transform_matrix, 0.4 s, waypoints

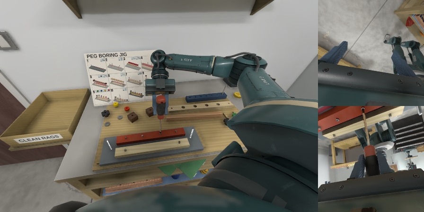R 356 -244 182, -65 45 -62, -56 -83 -1, 30. L 271 514 289, 0 0 -100, 0 -100 0, 110. Base. Head -36 42. Camera 97 -49 502, 60 -44 -67, -59 -81 0
right matrix: 0.515 -0.562 -0.647 0.356 -0.338 -0.827 0.449 -0.244 -0.787 -0.012 -0.616 0.182; gripper: 0.030
left matrix: 1.000 0.000 0.000 0.271 0.000 -1.000 0.000 0.514 0.000 0.000 -1.000 0.289; gripper: 0.110
base: 0.000 0.000 0.000
head: -0.626 0.731

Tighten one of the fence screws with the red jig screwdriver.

right matrix: 0.400 -0.771 -0.496 0.355 -0.469 -0.637 0.612 -0.245 -0.787 -0.012 -0.616 0.180; gripper: 0.000
base: -0.001 0.000 0.000
